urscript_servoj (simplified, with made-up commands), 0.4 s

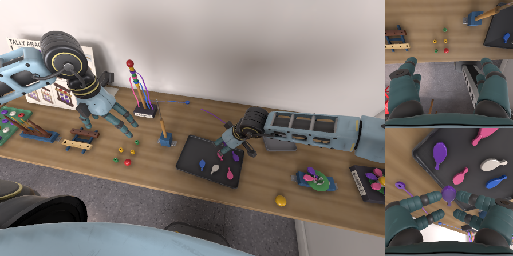R joints 84 26 -114 96 -107 48 114, 476 -24 64, 19 25 -95, -80 59 -1, 20, tips 19 -18 109, 19 18 109, -19 15 108, -19 -15 108. L joints 32 87 -27 132 -88 95 -47, 348 323 243, 0 0 -100, 0 -100 0, 112, tips 19 66 131, 19 -66 131, -19 -66 131, -19 66 131. Torso joints 735. Base. Camera 123 19 644, 55 14 -82, 24 -97 0
right: servoj([1.4736, 0.4574, -1.9836, 1.6810, -1.8730, 0.8325, 1.9975])
right: rq_move(209)
right: set_thumb([0.019, -0.018, 0.109])
right: set_index([0.019, 0.018, 0.109])
right: set_middle([-0.019, 0.015, 0.108])
right: set_ring([-0.019, -0.015, 0.108])
left: servoj([0.5614, 1.5249, -0.4695, 2.3006, -1.5367, 1.6635, -0.8168])
left: rq_move(0)
left: set_thumb([0.019, 0.066, 0.131])
left: set_index([0.019, -0.066, 0.131])
left: set_middle([-0.019, -0.066, 0.131])
left: set_ring([-0.019, 0.066, 0.131])
set_torso([0.735])
set_base([0.000, 0.000, 0.0000])

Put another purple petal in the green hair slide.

right: servoj([1.5310, 0.8651, -2.0269, 1.8472, -1.6883, 0.8008, 1.4202])
right: rq_move(216)
right: set_thumb([0.019, -0.017, 0.108])
right: set_index([0.019, 0.016, 0.108])
right: set_middle([-0.019, 0.016, 0.108])
right: set_ring([-0.019, -0.016, 0.108])
left: servoj([0.5616, 1.5239, -0.4695, 2.3005, -1.5382, 1.6655, -0.8164])
set_base([0.000, 0.000, 0.0001])
